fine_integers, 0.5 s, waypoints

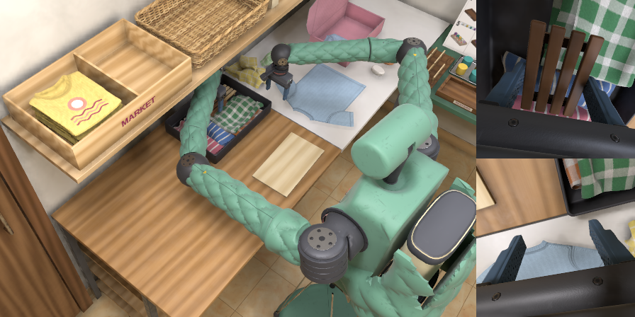R 742 -388 951, 1 0 -100, 100 5 1, 80. L 913 -172 907, -1 0 -100, -100 -10 1, 71. Base. Camera -136 878 2474, 39 -46 -80, -73 -68 4
74202,-38822,95134,21636,22681,32,8017,91314,-17206,90668,23193,-21076,-60,7121,0,0,0

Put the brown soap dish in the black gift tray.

64096,-39185,95874,22005,22513,-35,8018,95886,-19458,89175,23243,-21112,58,6676,7,1,1
